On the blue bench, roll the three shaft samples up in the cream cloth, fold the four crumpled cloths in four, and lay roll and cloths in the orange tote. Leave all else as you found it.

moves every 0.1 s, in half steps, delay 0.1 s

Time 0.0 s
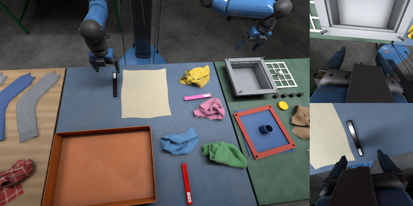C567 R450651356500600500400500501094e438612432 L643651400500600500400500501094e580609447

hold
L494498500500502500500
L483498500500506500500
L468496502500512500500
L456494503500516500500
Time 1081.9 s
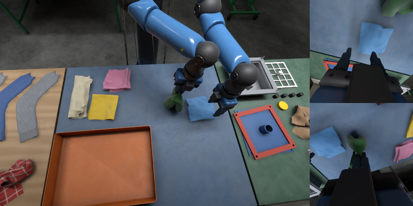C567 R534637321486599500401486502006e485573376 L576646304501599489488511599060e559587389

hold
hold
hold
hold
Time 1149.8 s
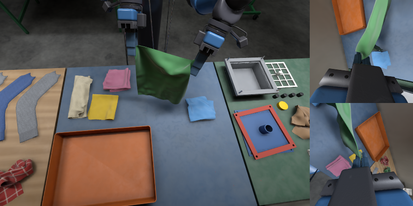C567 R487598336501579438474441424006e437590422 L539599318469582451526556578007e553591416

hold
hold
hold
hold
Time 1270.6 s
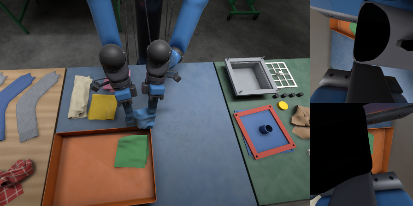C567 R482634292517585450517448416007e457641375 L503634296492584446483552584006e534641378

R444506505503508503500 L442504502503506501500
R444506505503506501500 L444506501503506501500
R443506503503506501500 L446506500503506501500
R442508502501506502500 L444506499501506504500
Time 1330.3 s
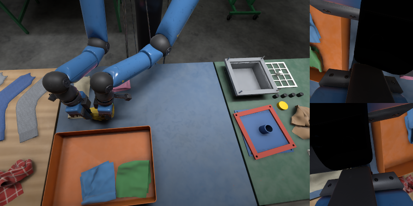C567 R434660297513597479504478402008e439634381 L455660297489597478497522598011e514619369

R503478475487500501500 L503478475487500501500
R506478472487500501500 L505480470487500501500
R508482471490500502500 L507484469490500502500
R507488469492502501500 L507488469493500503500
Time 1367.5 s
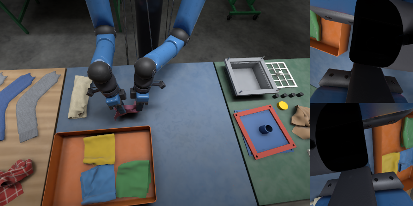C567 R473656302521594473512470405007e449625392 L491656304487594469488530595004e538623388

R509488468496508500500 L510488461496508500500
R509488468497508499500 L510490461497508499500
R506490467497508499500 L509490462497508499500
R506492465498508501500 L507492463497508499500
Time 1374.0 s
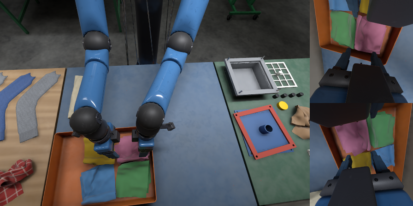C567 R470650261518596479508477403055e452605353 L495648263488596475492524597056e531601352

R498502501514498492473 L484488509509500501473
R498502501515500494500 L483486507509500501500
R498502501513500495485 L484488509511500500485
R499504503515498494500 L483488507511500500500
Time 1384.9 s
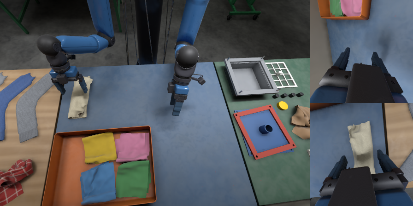C567 R411659328503594466400500491094e442646407 L530644302492584446501555584069e549645394

R499518503
R500522504
R498528505
R500532504
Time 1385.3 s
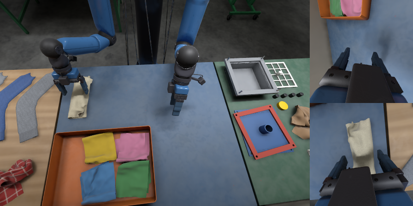C567 R411663329503594466400500491094e443647409 L530644302492584446501555584069e549645394

R499530503
R501530502
R500530500
R500526500
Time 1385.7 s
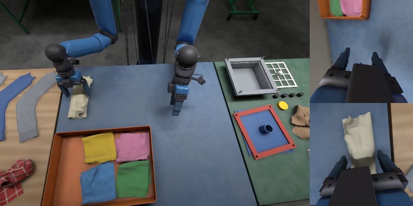C567 R411670329503594466400500491094e445647413 L530644302492584446501555584069e549645394

R501520502
R501514502
R500510500
hold
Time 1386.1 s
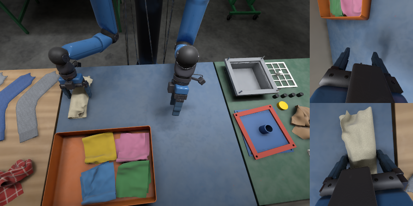C567 R411674329503594466400500491094e446647415 L530644302492584446501555584069e549645394

hold
R497500499500500500496
R496500500
R496500500
R496500500
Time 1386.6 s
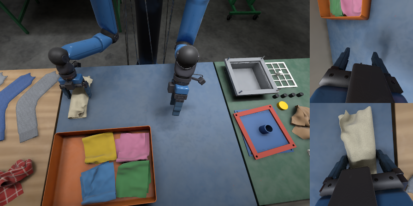C567 R410675329503594466400500491092e446647414 L530644302492584446501555584069e549645394

R494500500500500500496
hold
R497500499500500500496
hold
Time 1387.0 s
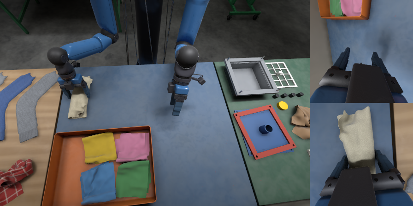C567 R409675329503594466400500491082e445647414 L530644302492584446501555584069e549645394

R500500500500500500496
hold
R500500500500500500496
hold
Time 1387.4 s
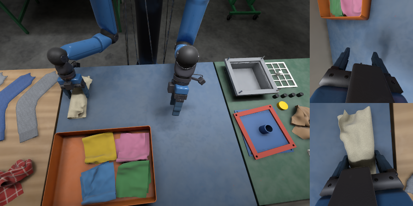C567 R409675329503594466400500491074e445647414 L530644302492584446501555584069e549645394

R500500500500500500496
hold
R500500500500500500496
hold
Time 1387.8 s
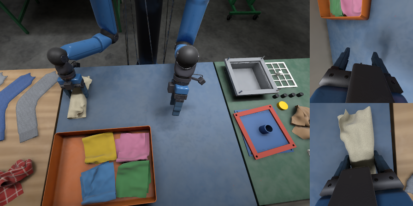C567 R409675329503594466400500491066e445647414 L530644302492584446501555584069e549645394

R500500500500500500496
hold
R500500500500500500497
hold
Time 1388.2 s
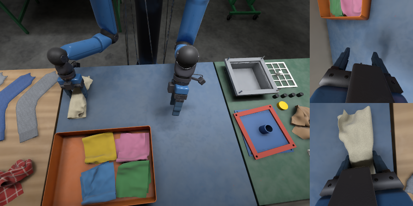C567 R409675329503594466400500491063e445647414 L530644302492584446501555584069e549645394

hold
R500500500500500500496
hold
R500500500500500500506
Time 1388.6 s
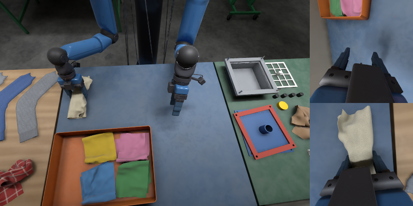C567 R409675329503594466400500491062e445647414 L530644302492584446501555584069e549645394

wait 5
R500498500
R500496500
R500492500
R500488500
R499486498
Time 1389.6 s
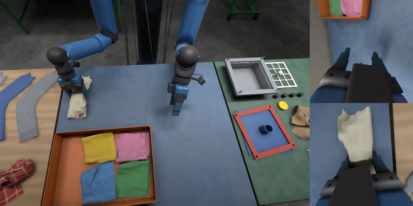C567 R409674329503594466400500491062e445647414 L530644302492584446501555584069e549645394

R501484497
R501482497
R500482496
R500486494
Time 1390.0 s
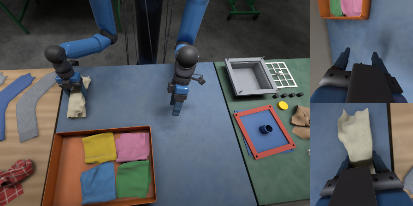C567 R409670329503594466400500491062e444647412 L530644302492584446501555584069e549645394

R500488496
R501492497
R502494499498500501496
hold
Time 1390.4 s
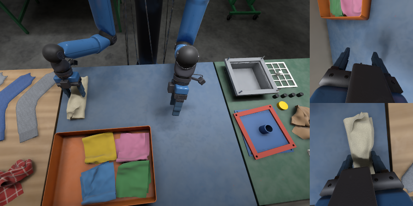C567 R409668328503594466400500491058e443647410 L530644302492584446501555584069e549645394

hold
hold
R500500500500500500495
R500500500500500500516
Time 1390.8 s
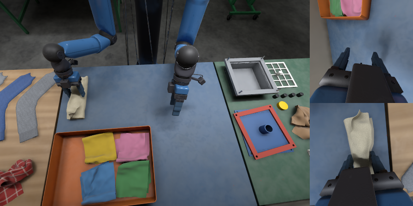C567 R410668328503594465400500491050e444647411 L530644302492584446501555584069e549645394

R500498500
R499498498500500500532
R497496497
R497498499500500500526
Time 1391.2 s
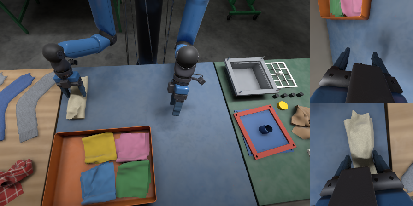C567 R409668327503594465400500491075e443647411 L530644302492584446501555584069e549645394

R498498501
R498496501
hold
hold
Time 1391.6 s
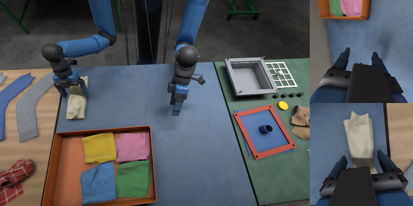C567 R409667327503594465400500491094e443647410 L530644302492584446501555584069e549645394

hold
R500494500 L500494500
R500480500e499482498 L500480500e499482498
R500464500e500464500 L500464500e500464500
R500458500e500456500 L500456500e501456502
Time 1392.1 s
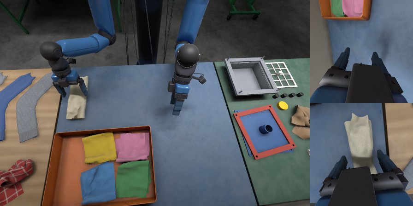C567 R409664327503594465400500491094e443645410 L530641302492584446501555584069e549643394

R501462502e501458502 L501462502e501458504
R501474502e501470502 L501474502e501470504
hold
hold
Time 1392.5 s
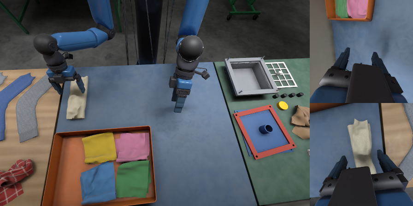C567 R409657327503594465400500491094e443637410 L530634302492584446501555584069e549635394

L499500498
hold
hold
R500500500 L502498499
R500502500503500501500 L502496495
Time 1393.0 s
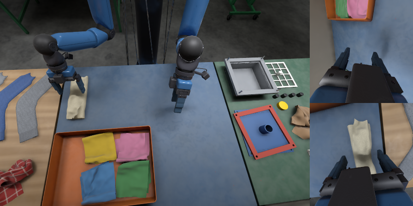C567 R409657327503594465400500491094e443637410 L530634302492584446501555584069e549635394

R500506500504500500500 L503496490
R500508500506500500500 L503494486502500499500
R503510501509500501500 L503492481
R503512501511498500500 L504490479503500501500
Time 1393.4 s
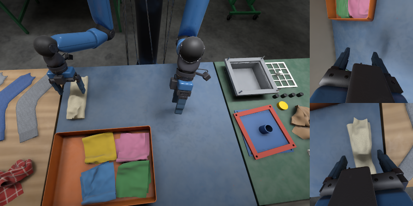C567 R409659327502595469400500491094e442637409 L531633299492584446501554584069e548634390

R501516504511498500500 L504490479504500500500
R501516504512500502500 L506490476
R503516501512500502500 L506490476502500499500
R501518502512500502500 L504490477503500501500
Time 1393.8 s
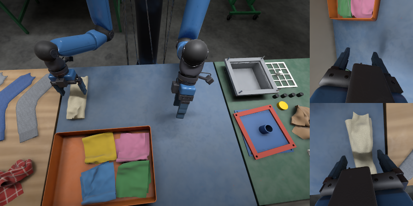C567 R409662328502597476400500490094e442637407 L532631295492585448501552585069e548632385

R501520502511500500500 L504490479
R501520502509500501500 L506490478502500499500
R501520502509500501500 L506490476
R501520502507500501500 L506490476502500499500
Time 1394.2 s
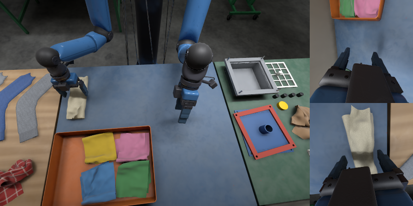C567 R410667328501599485400500490094e441636404 L533629289492586450501550586069e547630378

R501520502504500500500 L504490477503500501500
R501520502504500500500 L504490477503500501500
R500520500 L504490479
R499518498 L504490479502500499500
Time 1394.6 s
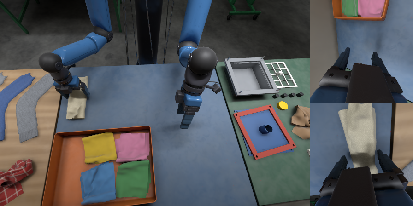C567 R410671328501599489400500490094e441636404 L534627284492587451501549587069e547628373

R500516500 L505490481502500499500
R498512501 L505494485502500499500
R500508500502500499500 L503494490502500499500
R501506502 L501496493
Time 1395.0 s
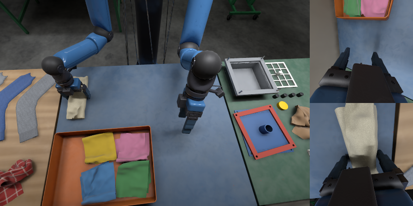C567 R409675328501599489400500490094e441636405 L535625280492588453501547588069e547625368

hold
hold
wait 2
R500500500500500500497
hold
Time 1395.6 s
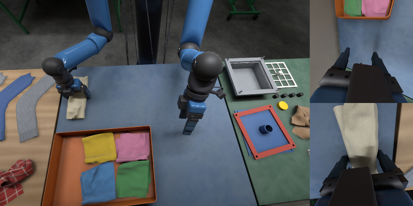C567 R410675328501599490400500490094e441636405 L535625279493588453502547588069e547625368

R498500501500500500497
hold
R500498500500500500496
hold
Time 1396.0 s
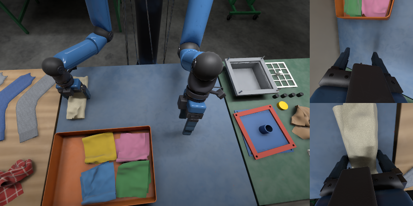C567 R409675328501599490400500490087e441636405 L535625279493588453502547588069e547625368

R500500500500500500497
R498500501
R498500501500500500496
hold
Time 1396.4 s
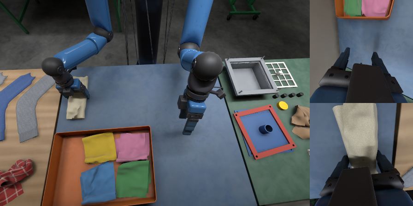C567 R409675328501599490400500490080e441636405 L535625279493588453502547588069e547625368

hold
R500498500500500500497
R500498500500500500497
R497500499498500501497
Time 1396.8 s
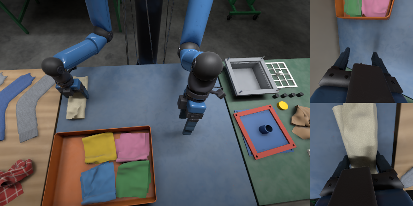C567 R409675328501599490400500490077e441636404 L535625279493588453502547588069e547625368

hold
R500500500500500500497
hold
R500498500500500500497
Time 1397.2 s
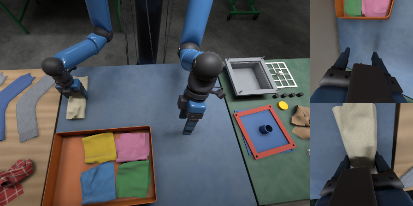C567 R409675328501599489400500490071e441636405 L535625279493588453502547588069e547625368

hold
R500500500500500500497
hold
hold
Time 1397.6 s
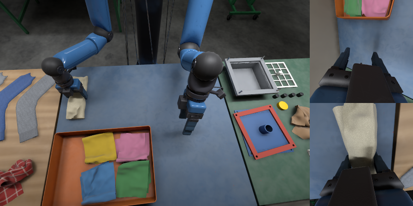C567 R409675328501599490400500490065e441636404 L535625279493588453502547588069e547625368

R501498502500500500497
R501498502500500500497
R500500500500500500497
hold
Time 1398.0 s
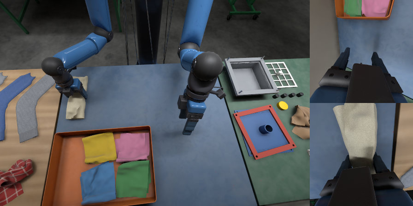C567 R409675328501599490400500490059e441636405 L535625279493588453502547588069e547625368

R500500500500500500497
hold
R500500500500500500497
hold
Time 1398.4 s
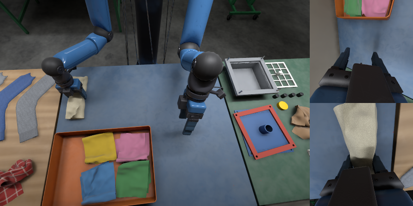C567 R409675328501599490400500490053e441636405 L535625279493588453502547588069e547625368

R500500500500500500497
hold
R500500500500500500497
hold
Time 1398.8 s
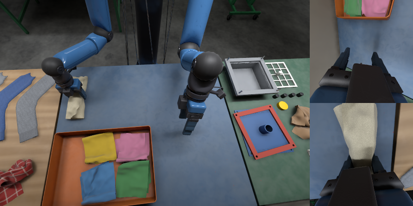C567 R409675328501599490400500490051e441636404 L535625279493588453502547588069e547625368

hold
R498500501500500500496
R498500501500500500508
R500500500500500500490
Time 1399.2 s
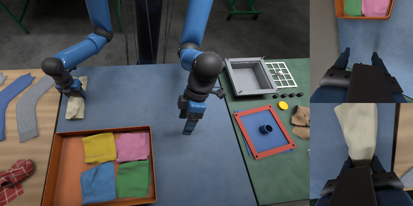C567 R409675328501599489400500490050e441636404 L535625279493588453502547588069e547625368

hold
R500500500500500500509
hold
hold
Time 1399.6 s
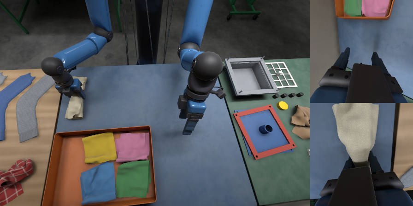C567 R409675328501599489400500490044e441636404 L535625279493588453501547588069e547625368

hold
hold
hold
hold
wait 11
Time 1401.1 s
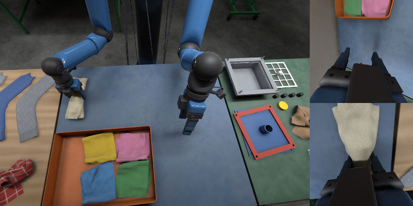C567 R409675328501599490400500490050e441636404 L535625279493588453502547588069e547625368

hold
hold
hold
hold
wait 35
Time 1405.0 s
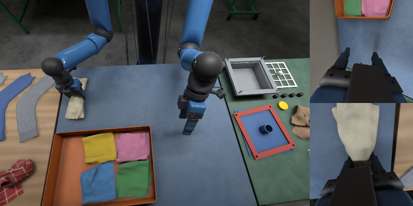C567 R409675328501599490400500490050e441636404 L535625279493588453502547588069e547625368

hold
hold
hold
hold
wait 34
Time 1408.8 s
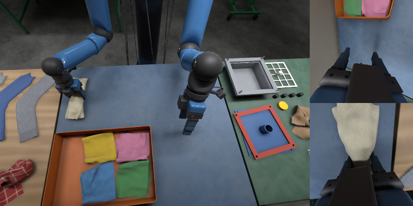C567 R409675328501599490400500490050e441636404 L535625279493588453502547588069e547625368

hold
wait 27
L493502505501500502503
L485506510
L473510517503502503500
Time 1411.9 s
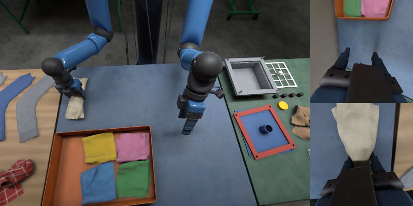C567 R409675328501599490400500490050e441636404 L534625280492588453501547588069e547625368

L461516522506502504506
L449522529507502508500
L439524537508504510500
L435524541508504510500
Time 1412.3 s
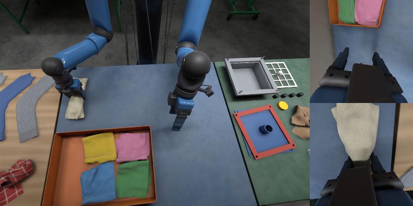C567 R409675328501599490400500490050e441636404 L525629285487590457501543590075e545626371

L436526539508504510504
L436526539508504510500
L436526539510504509503
L436524539510504509500
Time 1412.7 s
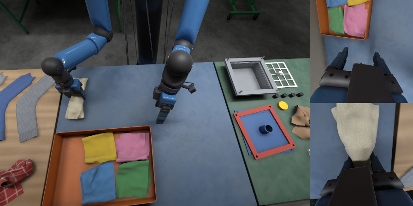C567 R409675328501599490400500490050e441636404 L510635294480591464501537593082e542628377

L436526539508504510500
L434526539508504510500
L436526539508504510504
L438526540508504510500
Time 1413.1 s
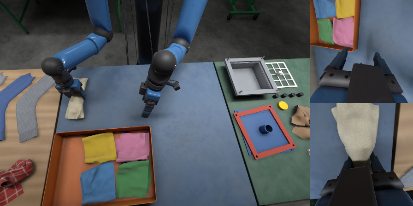C567 R409675328501599490400500490050e441636404 L496641303473592470501531595086e539630381

L437528541508502510500
L436528539509500512500
L438528538509500512503
L438528540509500512500
